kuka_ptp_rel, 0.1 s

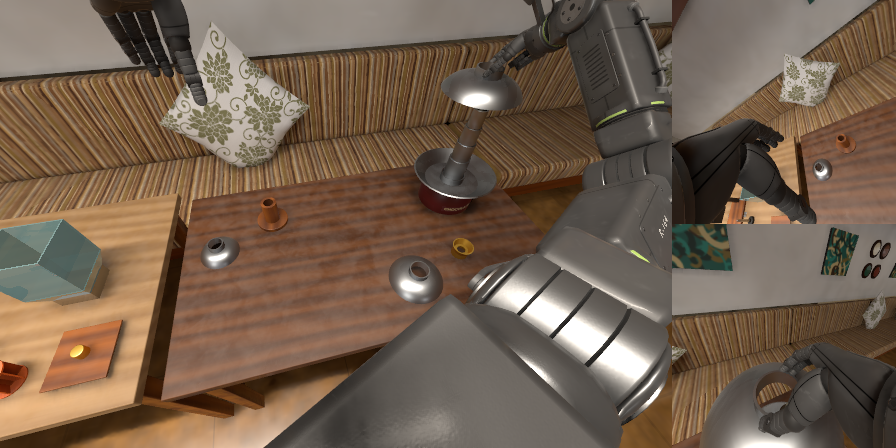R joints -7 83 43 69 67 -70 51, 441 -723 434, 54 21 -82, 36 -93 -1, 55, tips 13 4 105, 20 72 105, 5 72 105, -9 36 47, -18 35 43. L joints 151 -1 -116 82 -61 70 -108, 470 -93 544, 0 0 -100, -100 0 0, 81, tips 13 10 103, 18 -89 104, 3 -90 105, -11 -90 102, -24 -88 86. Torso joints 722. Camera 115 -49 668, 52 -37 -77, -58 -81 0

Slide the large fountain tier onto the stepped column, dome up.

R: PTP_REL {A1 -0.01, A2 0.72, A3 -0.96, A4 -1.57, A5 1.22, A6 0.94, A7 -0.79}
R: GRIP(40.0)
